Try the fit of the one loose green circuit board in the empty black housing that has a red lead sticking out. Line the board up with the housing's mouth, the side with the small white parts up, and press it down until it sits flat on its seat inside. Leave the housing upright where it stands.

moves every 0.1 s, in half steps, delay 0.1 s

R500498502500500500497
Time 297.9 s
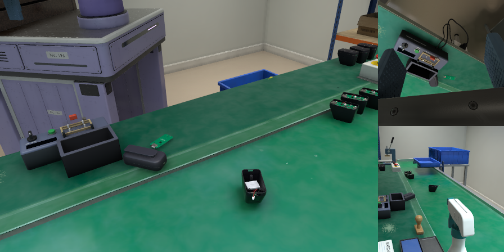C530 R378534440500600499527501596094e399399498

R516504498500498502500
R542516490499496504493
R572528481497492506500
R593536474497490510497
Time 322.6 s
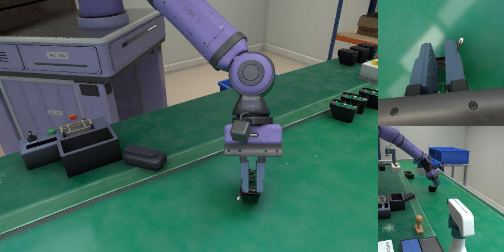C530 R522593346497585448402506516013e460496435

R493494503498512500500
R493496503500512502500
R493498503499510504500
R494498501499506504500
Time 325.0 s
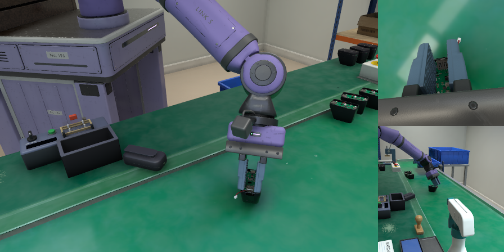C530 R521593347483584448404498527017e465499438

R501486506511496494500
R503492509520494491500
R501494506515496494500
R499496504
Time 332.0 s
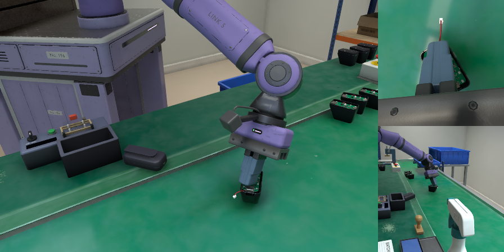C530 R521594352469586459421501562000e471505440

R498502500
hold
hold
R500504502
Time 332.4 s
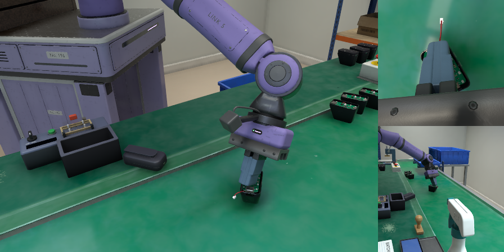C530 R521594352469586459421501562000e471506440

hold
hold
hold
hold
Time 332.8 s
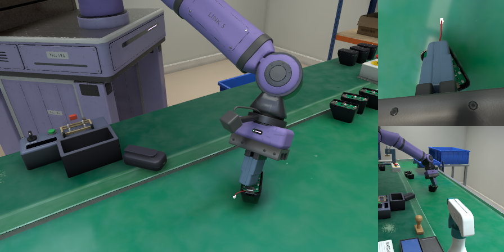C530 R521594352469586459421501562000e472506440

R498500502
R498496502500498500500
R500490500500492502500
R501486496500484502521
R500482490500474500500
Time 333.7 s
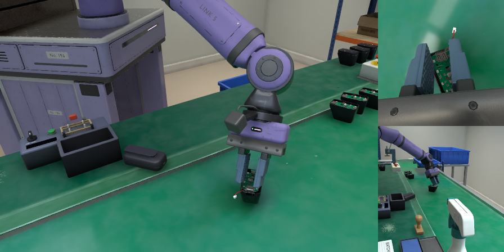C530 R521591348481587454408500538021e466499438

R499496494500480500500
hold
hold
hold
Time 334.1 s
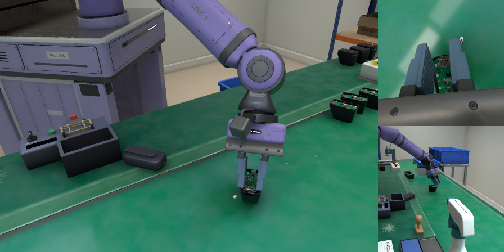C530 R521591347486587452404500527021e464498437

R500502502
R498506500
R498508502
R498504502
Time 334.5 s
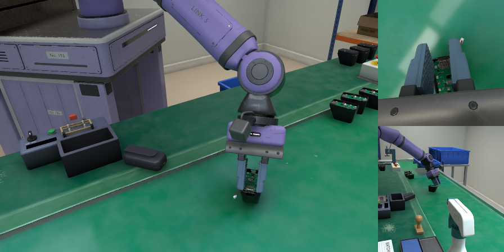C530 R521593346486587452404500527021e464500437

R500500502
hold
hold
R500498502500500500486
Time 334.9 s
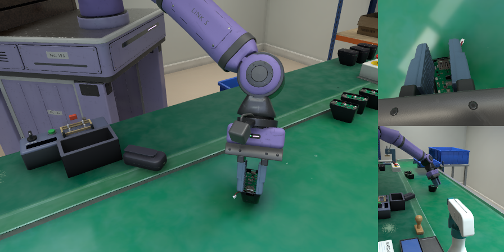C530 R521593346486587452404500527021e465500437

hold
hold
hold
hold
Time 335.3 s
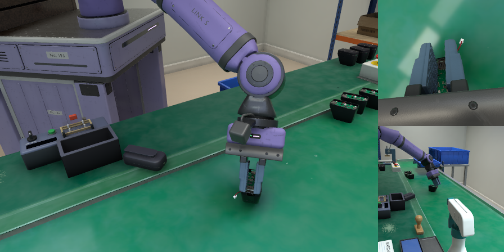C530 R521593346486587452404500527013e465500437

hold
hold
R497496504
hold
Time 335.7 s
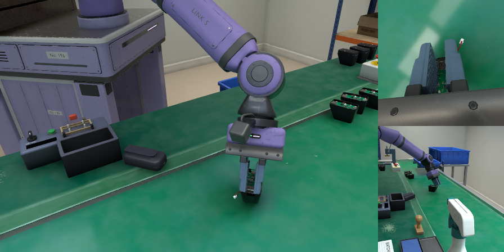C530 R521593346486587452404500527013e465500437

R499496504
R499496504e492500497
Re492500497
R497496504
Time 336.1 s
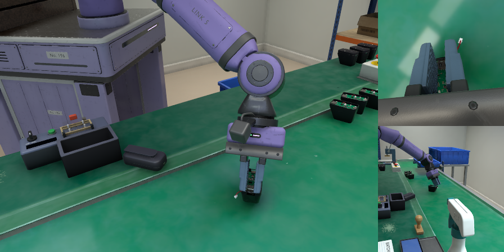C530 R521593347486587452404500527013e464500437

hold
hold
R498496502505498497500
R498496502509498495500
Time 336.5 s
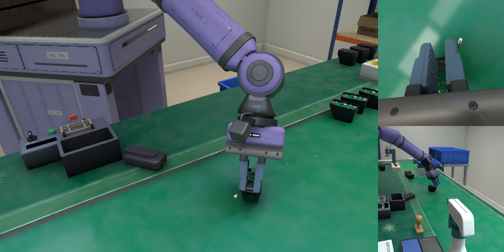C530 R521593347487587453404500527013e463500436

R498496502511500496500
R501498504510500498500
hold
R499498504504500499500
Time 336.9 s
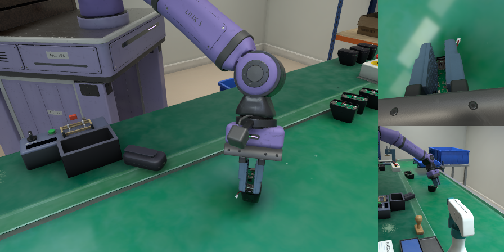C530 R521593347489591459404500526013e462502436

hold
hold
hold
hold
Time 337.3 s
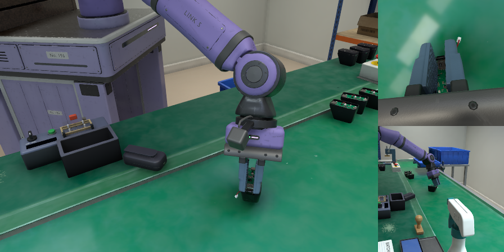C530 R521593347489591460404500527013e462502436

hold
R498496500
R498496500498498502500
R498496502496498501500
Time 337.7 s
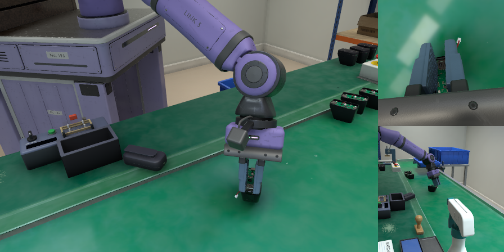C530 R521593347489591460403500526013e462503436

R499496504496500501500
R500496502496500501500
R500496502496500501500
R500496502496500499500
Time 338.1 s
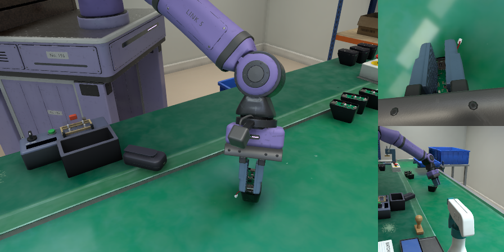C530 R521593347488589457403500526013e463501436

hold
hold
R498496502
hold
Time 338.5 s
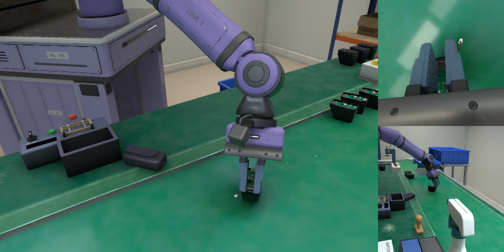C530 R521593347489589456403500526013e462501436

hold
R499496504
hold
R499496504502500500500
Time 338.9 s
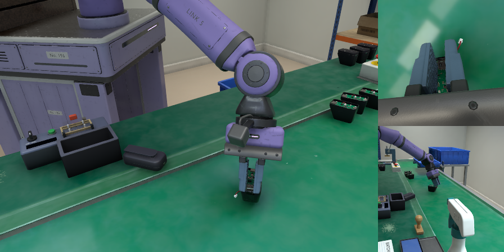C530 R521593347489589456403500526013e462501436

R498498502504500501500
R498498502504500499500
hold
R500500502502500498500
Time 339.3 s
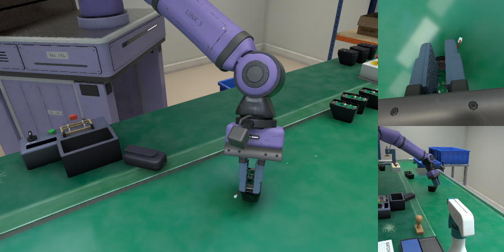C530 R521593347489590458403500526013e462502436

hold
hold
R497500504502500500500
hold
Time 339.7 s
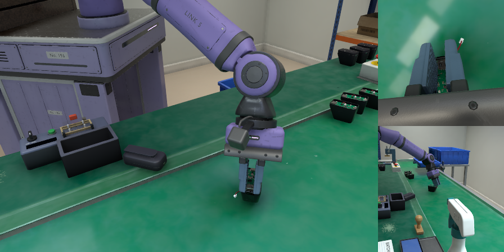C530 R521594347489591460403500526013e462502436

R498498502500500500500
R500498502
hold
hold
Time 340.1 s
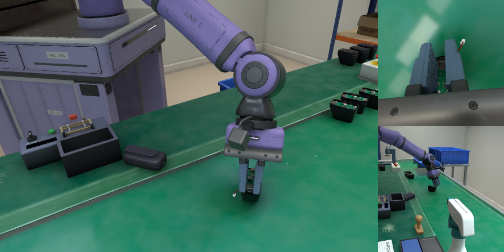C530 R521594347489591460403500526013e462503436

hold
hold
R498498502
hold
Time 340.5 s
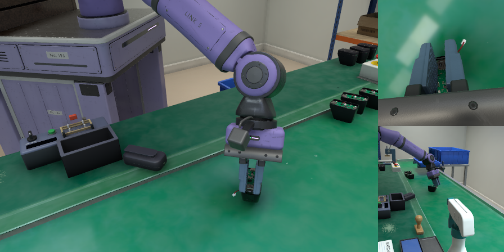C530 R521594347489591460403500526013e462503436

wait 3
R498498500498500500500
R498498500496500501500
R498500502
hold
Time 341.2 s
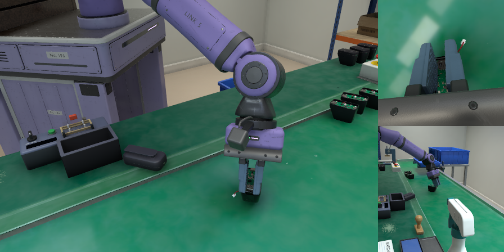C530 R521594347489590459403500526013e462502436

R500500502498500500500
hold
hold
hold
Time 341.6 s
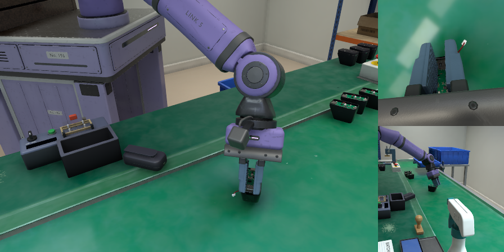C530 R521594347489590458403500526013e462502436

hold
hold
hold
R499498504498500500500
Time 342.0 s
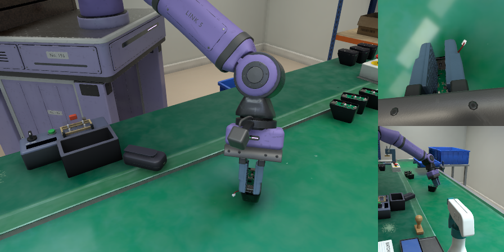C530 R521594347489590458403500526013e462502436

R499496504
R499494504498500502500
R500494502498500502500
R500492502496500499500
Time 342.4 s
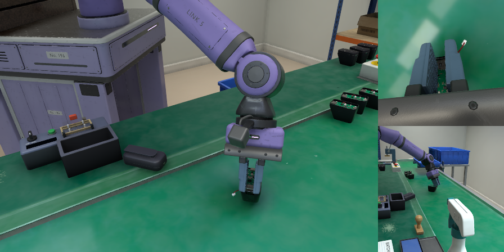C530 R521594347488589457403500526013e463501436

R498492500496500499500
R498494500496500501500
R500496502496500501500
R499496504494500501500
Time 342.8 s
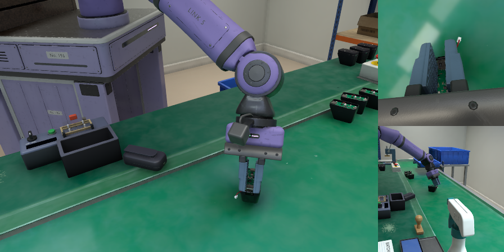C530 R521593347488588454403500526013e463500436

R499496504494500501500
R500496502496500501500
R498496502
hold
